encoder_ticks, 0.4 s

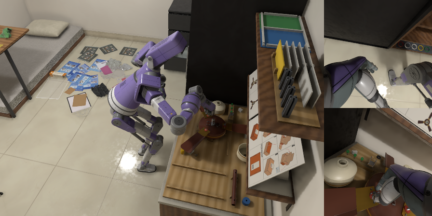R joints 107 62 -73 133 49 -94 90, 484 -208 889, 3 6 -100, 92 -38 0, 4, tips 15 33 124, 15 61 125, 7 44 74, -10 40 66. L joints -10 46 0 96 67 -56 18, 122 312 519, -59 -53 -61, -65 -12 75, 96, tips 15 12 123, 21 -106 124, 4 -106 125, -13 -107 122. Torso joints 326. Base. Camera 158 -1440 2181, 0 71 -71, 100 -1 -1
3262,2748,1219,3561,2603,978,3074,4,15,33,124,15,61,125,7,44,74,-10,40,66,1929,2569,2044,3137,2814,1412,2249,96,15,12,123,21,-106,124,4,-106,125,-13,-107,122,326,0,0,2048

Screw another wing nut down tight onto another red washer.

3300,2853,1206,3515,2795,1300,2377,4,16,33,124,15,61,125,7,44,74,-10,40,66,1929,2570,2044,3138,2814,1412,2250,96,15,12,123,21,-106,124,4,-106,125,-13,-107,122,325,0,0,2048
